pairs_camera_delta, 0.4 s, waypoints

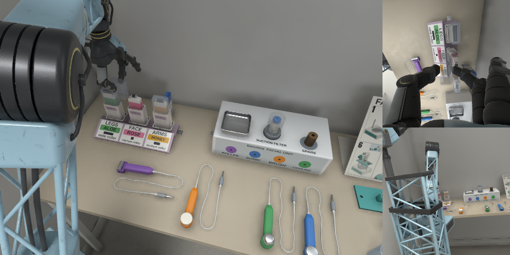R -265 -161 891, 2 62 78, 38 -73 57, 24, tips 0 -25 175, 30 108 171, 0 22 178, -30 98 175. Camera 831, -1 -66 -75

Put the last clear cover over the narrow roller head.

position x=+40 y=-15 z=+29 rotation rx=-0.2 ry=-5.5 rz=-6.1 grip=-15 thumb thumb_x=+0 thumb_y=+9 thumb_z=-3 index index_x=+0 index_y=+0 index_z=-1 middle middle_x=+0 middle_y=-14 middle_z=-5 ring ring_x=+0 ring_y=-4 ring_z=+1
